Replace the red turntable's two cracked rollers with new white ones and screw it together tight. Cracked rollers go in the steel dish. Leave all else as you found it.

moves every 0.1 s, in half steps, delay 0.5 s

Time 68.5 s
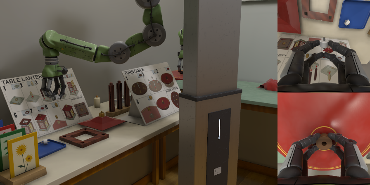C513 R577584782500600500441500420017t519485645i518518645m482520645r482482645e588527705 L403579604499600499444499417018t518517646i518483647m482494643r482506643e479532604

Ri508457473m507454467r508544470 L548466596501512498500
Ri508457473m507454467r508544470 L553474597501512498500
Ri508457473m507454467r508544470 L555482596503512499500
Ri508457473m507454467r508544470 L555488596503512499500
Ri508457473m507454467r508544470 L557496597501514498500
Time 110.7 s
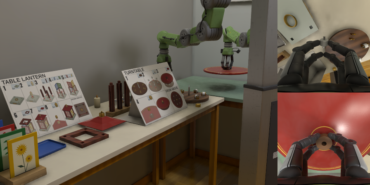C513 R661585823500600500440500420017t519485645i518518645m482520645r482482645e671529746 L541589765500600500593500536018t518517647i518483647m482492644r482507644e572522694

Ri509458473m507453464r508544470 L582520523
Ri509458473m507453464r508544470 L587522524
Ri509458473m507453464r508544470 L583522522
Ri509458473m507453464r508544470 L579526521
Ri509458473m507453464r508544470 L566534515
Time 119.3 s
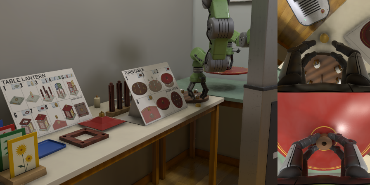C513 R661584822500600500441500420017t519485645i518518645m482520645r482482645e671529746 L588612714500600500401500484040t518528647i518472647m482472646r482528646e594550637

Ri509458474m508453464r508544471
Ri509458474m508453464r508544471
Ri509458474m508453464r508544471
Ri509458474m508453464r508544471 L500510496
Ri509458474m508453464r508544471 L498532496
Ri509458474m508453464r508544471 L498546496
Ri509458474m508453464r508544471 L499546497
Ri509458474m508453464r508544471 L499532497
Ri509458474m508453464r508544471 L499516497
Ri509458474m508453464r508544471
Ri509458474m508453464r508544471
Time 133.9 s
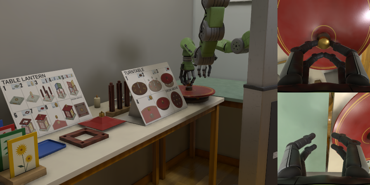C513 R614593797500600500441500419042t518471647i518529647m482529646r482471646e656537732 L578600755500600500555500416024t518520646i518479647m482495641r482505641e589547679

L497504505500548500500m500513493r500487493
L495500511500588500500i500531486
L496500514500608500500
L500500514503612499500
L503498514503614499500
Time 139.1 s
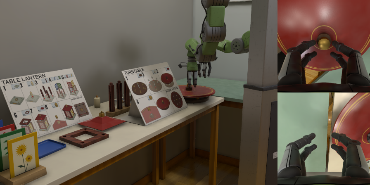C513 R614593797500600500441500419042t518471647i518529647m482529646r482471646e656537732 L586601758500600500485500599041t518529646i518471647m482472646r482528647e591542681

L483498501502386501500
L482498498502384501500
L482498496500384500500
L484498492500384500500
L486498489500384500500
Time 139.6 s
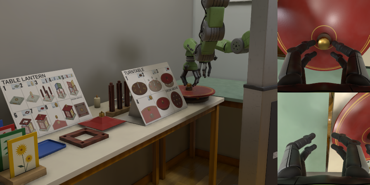C513 R614593797500600500441500419042t518471647i518529647m482529646r482471646e656537732 L584601762500600500410500544041t518529646i518471647m482472646r482528647e590542685

L488498485500384500500
L489498484500384500500
L494500480500384500500
L498500480500384500500
L501498479500384500500
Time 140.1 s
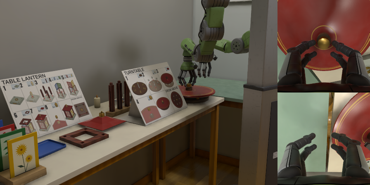C513 R614593797500600500441500419042t518471647i518529647m482529646r482471646e656537732 L579601761500600500419500442041t518529646i518471647m482472646r482528647e589543685

L506498480500384500500
L508498484500392500500
L506498490500432500500
L503500495500476500500
hold
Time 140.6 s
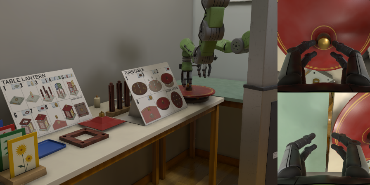C513 R614593797500600500441500419042t518471647i518529647m482529646r482471646e656537732 L577601757500600500523500403041t518529646i518471647m482472646r482528647e588546680

hold
Lt500497500i500503500m500503500r500497500
Lt500492500i500509500m500508500r500492500
Lt500497500i500503499m500502500r500498500
Lt500494499i500510498m500509498r500491498
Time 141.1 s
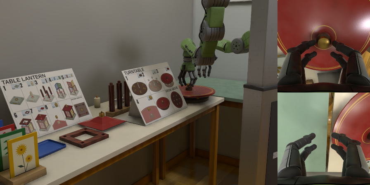C513 R614593797500600500441500419042t518471647i518529647m482529646r482471646e656537732 L578601755500600500568500427041t518529646i518471647m482472646r482528647e589547678

Lt500488496i500519494m500518494r500482494
Lt500480493i500528489m500527489r500472489
L498498499500508500500t500481493
L495498504500546500500t500479492i500529488m500513495
L494498510500590500500r500489495
L493498515501612498500
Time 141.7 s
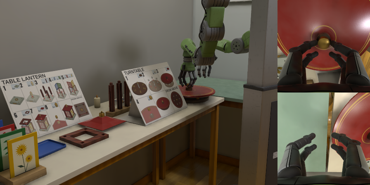C513 R614593797500600500441500419042t518471647i518529647m482529646r482471646e656537732 L578601755500600500568500427029t518522646i518478646m482480645r482520646e589547678

L495498516501614498500
L499498516502616501500
L505498515502616501500
L509498513500616500500
L512498510500614500500
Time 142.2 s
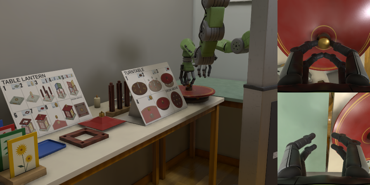C513 R614593797500600500441500419042t518471647i518529647m482529646r482471646e656537732 L577601756500600500530500405025t518521646i518479646m482495641r482506641e588546681

L514498509502616501500
L516498505502616501500
L519498500500616500500
L518498497500616500500
L516500493500616500500
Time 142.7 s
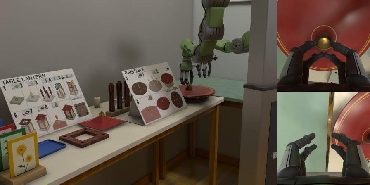C513 R614593797500600500441500419042t518471647i518529647m482529646r482471646e656537732 L578601761500600500439500421025t519520646i518479646m482495641r482506641e588543684

L516498489500614500500
L514498485500614500500
L511500483500616500500
L507498481500616500500
L504498479500616500500
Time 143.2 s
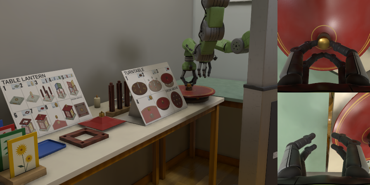C513 R614593797500600500441500419042t518471647i518529647m482529646r482471646e656537732 L582601762500600500401500516025t518520646i518479646m482495641r482506641e590542685

L499500478500616500500
L497500479500616500500
L493498481500616500500
L488498481500616500500
L486500484502614501500
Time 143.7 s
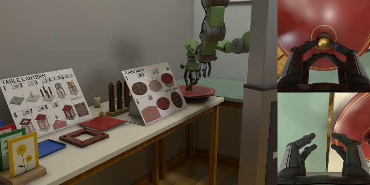C513 R615593797500600500441500419042t518471647i518529647m482529646r482471646e656537732 L586601759500600500476500597025t518520646i518479646m482495641r482506641e591542681

L484500488502614501500
L482498491500616500500
L480498494500616500500
L479500499500616500500
L482500503500608500500
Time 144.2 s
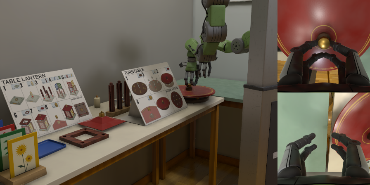C513 R614593797500600500441500419042t518471647i518529647m482529646r482471646e656537732 L585601754500600500574500567025t518521646i518480646m482495641r482506641e591541677

L489498503500568500500
hold
hold
L499498497502500501500
hold
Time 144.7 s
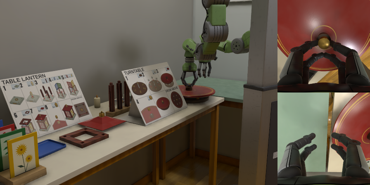C513 R614593797500600500441500419042t518471647i518529647m482529646r482471646e656537732 L581601753500600500598500478025t518521646i518480646m482495641r482506641e590539676

hold
L499498497500498500500t500485494i500522491m500508496r500491496
Lt500495499i500508498m500503499r500497499
L499500497500498500500t500501500i500499500m500499500r500501500
L501500498500490500500t500501500m500499500r500501500
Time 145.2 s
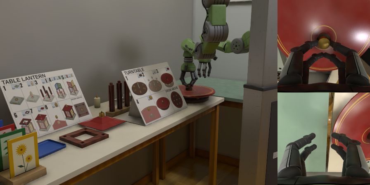C513 R614593797500600500441500419042t518471647i518529647m482529646r482471646e656537732 L579601754500600500586500450025t519521646i518480646m482495641r482506641e589538677

L508500495500452500500t500501500i500498500m500498500r500502500
L513498494500410500500t500501500i500498500m500498500r500502500
L518498495500388500500t500504499i500494500m500492501r500508501
L519498500500384500500t500508499i500494500m500484503r500515503
L517500503500384500500t500506500i500496500m500484504r500515504
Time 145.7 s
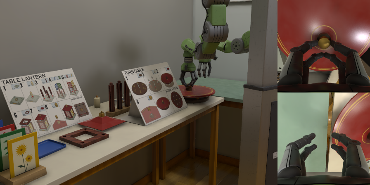C513 R614593797500600500441500419042t518471647i518529647m482529646r482471646e656537732 L579601754500600500588500453029t519523647i518478647m482493642r482508642e589538677

L515500507500386500500t500501500m500487503r500512503
L514498509500386500500r500507502
L511498512500384500500t500498500m500496501
L509498513501384498500
L505498515501386498500r500501500
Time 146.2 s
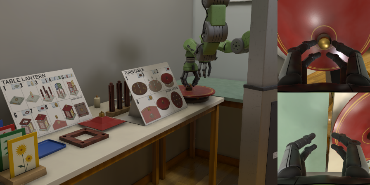C513 R614593797500600500441500419042t518471647i518529647m482529646r482471646e656537732 L583601754500600500589500545043t519531646i518472647m482480645r482521645e591541677

L501498517500386500500m500499500
L497498517500384500500
L491498514500384500500
L489498510500386500500
L487498509500386500500
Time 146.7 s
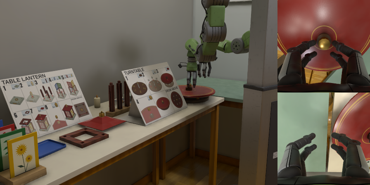C513 R614593797500600500441500419042t518471647i518529647m482529646r482471646e656537732 L586601757500600500504500600041t519529646i518472647m482472647r482528646e591542680

L484500507500384500500
L482498503500384500500
L482498498500384500500
L484498495500386500500
L484498492500386500500
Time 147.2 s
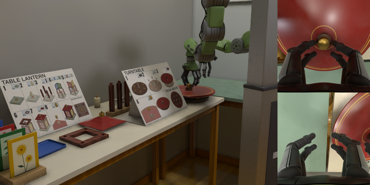C513 R614593797500600500441500419042t518471647i518529647m482529646r482471646e656537732 L584601761500600500421500561041t519529646i518472647m482472646r482528646e591542684

L486498489500384500500
L488500485500384500500
L490500482500386500500
L493498481500386500500
L497498479500384500500
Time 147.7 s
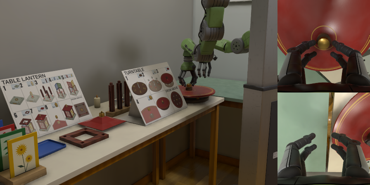C513 R614593797500600500441500419042t518471647i518529647m482529646r482471646e656537732 L579601762500600500413500450041t519529646i518472647m482472646r482528646e589543685

L501498479500384500500
L506500480500386500500
L508500484500394500500
L506500490500432500500
L503500495500474500500
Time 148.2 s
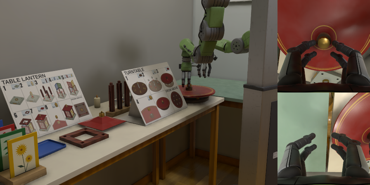C513 R614593797500600500441500419042t518471647i518529647m482529646r482471646e656537732 L577601758500600500502500400041t519529646i518472647m482472646r482528646e588545681

hold
hold
Lt500498500i500503500m500503500r500498500
Lt500492500i500509500m500508500r500492500
Lt500494500i500505500m500505500r500495500
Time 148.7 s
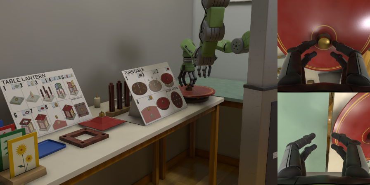C513 R614593797500600500441500419042t518471647i518529647m482529646r482471646e656537732 L578601755500600500568500427041t519529646i518472647m482472646r482528646e589547678

Lt500494498i500510497m500510497r500490497
Lt500486495i500521492m500521492r500479492
Lt500478491i500532485m500530486r500470486
L500496500500508500500t500478491i500532485m500524488r500476488
L495496504500548500500t500476490i500533484m500516492r500484492
L494498510500592500500m500516493r500484493
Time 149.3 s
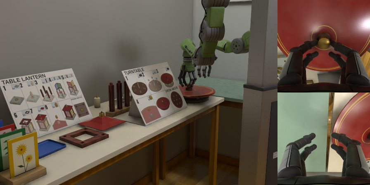C513 R614593797500600500441500419042t518471647i518529647m482529646r482471646e656537732 L578601755500600500568500427029t519523646i518478646m482479646r482521646e589547678

L496498514500612500500
L498496515500614500500
L502498515500616500500
L505498515503616499500
L509496513501616498500
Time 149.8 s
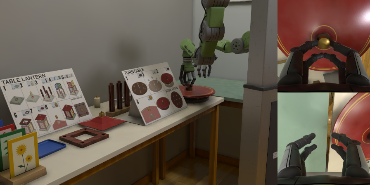C513 R614593797500600500441500419042t518471647i518529647m482529646r482471646e656537732 L577602756500600500540500408025t519521646i518480646m482495640r482505640e589546680

L512498510500616500500
L515498507502616501500
L517496503502616501500
L516498501500616500500
L517498496500616500500
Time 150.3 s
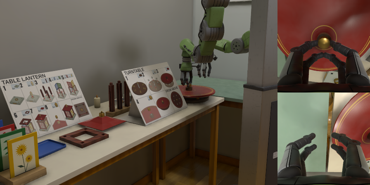C513 R614593797500600500441500419042t518471647i518529647m482529646r482471646e656537732 L578602760500600500448501415025t519520646i518480646m482495641r482505641e588544683

L517498492500616500500
L516498489500616500500
L514498485500616500500
L511498483500616500500
L507498481502616501500
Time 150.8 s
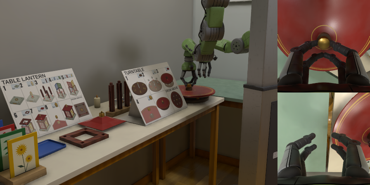C513 R614593797500600500441500419042t518471647i518529647m482529646r482471646e656537732 L582602762500600500401500516025t519520646i518479646m482495641r482505641e590542685

L504498479502616501500
L499498478500614500500
L494498480500614500500
L491498480500616500500
L487498483502616501500
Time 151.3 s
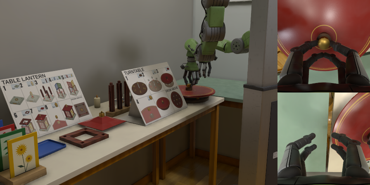C513 R614593797500600500441500419042t518471647i518529647m482529646r482471646e656537732 L586602759500600500467500594025t519520646i518480646m482495641r482505641e591542682

L485498486502616501500
L483498489502616501500
L481498493500616500500
L482498496500616500500
L481498500502616501500
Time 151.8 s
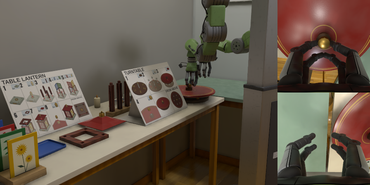C513 R614593797500600500441500419042t518471647i518529647m482529646r482471646e656537732 L585602755501600500567499575025t519520646i518480646m482495641r482505641e591541677

L482498503502608501500
L489498503500568500500
L497498501500524500500
hold
hold
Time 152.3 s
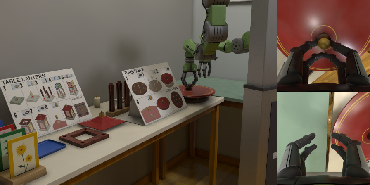C513 R614593797500600500441500419042t518471647i518529647m482529646r482471646e656537732 L581602753500600500599500488025t519520646i518480646m482495641r482505641e590540676

Lt500488496i500518494m500508496r500492496
Lt501500500i500501500m500501500r500499500
Lt500501500i500499500m500499500r500501500
L501498498500498500500t500501500i500499500m500499500r500501500
Lt500501500i500498500m500498500r500502500
L501498498500490500500t500502500i500498500m500498500r500502500
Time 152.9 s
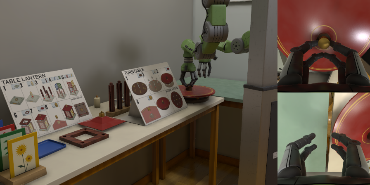C513 R614593797500600500441500419042t518471647i518529647m482529646r482471646e656537732 L579602754500600500586500449026t519522646i518479646m482494642r482506642e589538677

L507498500500454500500t500507500i500493500m500486503r500514503
L514500504500414500500i500495500m500483504r500517504
L514500509500394500500m500485503r500515503
L509498513500390500500t499500500m500491502r500509502
L503498511500390500500t499498500m500495501r500505501
L498496511500392500500m500497501r500503501
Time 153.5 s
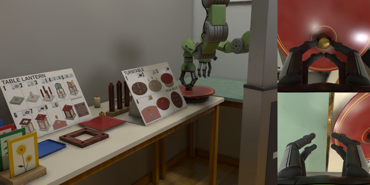C513 R614593797500600500441500419042t518471647i518529647m482529646r482471646e656537732 L579602754500600500590500456032t519525646i518476647m482491642r482509642e589538677

L499496506500392500500t500499500
L500498500500398500500
L499498497502436501500m500499500r500501500
L499498497502476501500
hold
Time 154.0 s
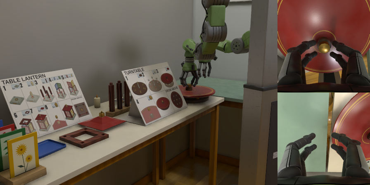C513 R614593797500600500441500419042t518471647i518529647m482529646r482471646e656537732 L582602757500600500582500557041t518529646i518472647m482473646r482527646e590540680

hold
hold
hold
hold
hold
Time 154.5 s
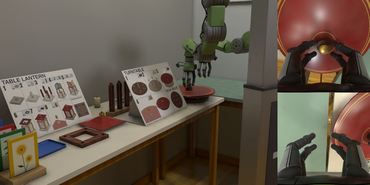C513 R614593797500600500441500419042t518471647i518529647m482529646r482471646e656537732 L581601758500600500545500589041t518528646i518472647m482472647r482528647e590541680

L499498497
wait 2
Lt500495500i500506500m500506500r500494500
Lt500489500i500511500m500511500r500489500
Lt500488500i500512500m500512500r500488500
Lt500489500i500511500m500512500r500488500
Lt500492497i500513495m500514495r500487495
Lt500499500i500502500m500502500r500498500
Lt500497499i500504499m500506498r500494498
Lt500486494i500518492m500520491r500479491
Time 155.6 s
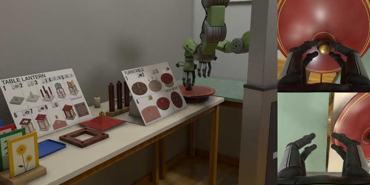C513 R614593797500600500441500419042t518471647i518529647m482529646r482471646e656537732 L581601758500600500545500589022t518519647i518481647m482480647r482520647e590541680

Lt500477488i500531482m500532481r500467481
Lt500480490i500527484m500529483r500470483
L498496499500522500500t499485492i500524486m500525485r500473485
L498496499500562500500t499487493i500523487m500524486r500474485
L498496499500590500500t498489494i500521489m500523488r500475487
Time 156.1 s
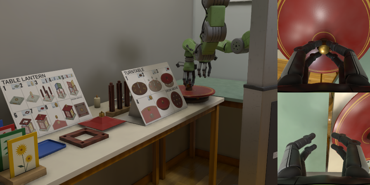C513 R614593797500600500441500419042t518471647i518529647m482529646r482471646e656537732 L581601758500600500545500589004t518511645i518491645m482489645r482512646e590541680

L500496500502600501500t498490495i500519490m500520489r500478488
L501496498502600501500t498492496i500516492m500517491r500480490
L499496497500600500500t499494497i500514493m500515493r500483492
L499496497500600500500t499495497i500512494m500513493r500485493
L501496498500602500500t498497499i500509496m500509496r500488495
